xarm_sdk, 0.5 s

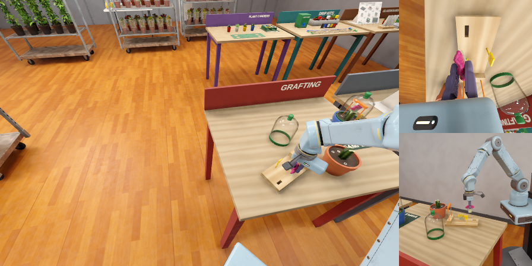R 514 172 122, 0 0 -100, 10 100 0, 12. Base. Camera 2 236 681, 54 44 -72, 63 -77 0
arm.set_servo_cartesian([514.1, 172.4, 122.2, 179.8, 0.1, 174.5])
arm.set_gripper_position(140)
base.move(0.0, 0.0, 0.0)

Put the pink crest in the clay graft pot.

arm.set_servo_cartesian([587.9, 119.0, 183.4, 179.8, 0.0, 216.1])
arm.set_gripper_position(111)
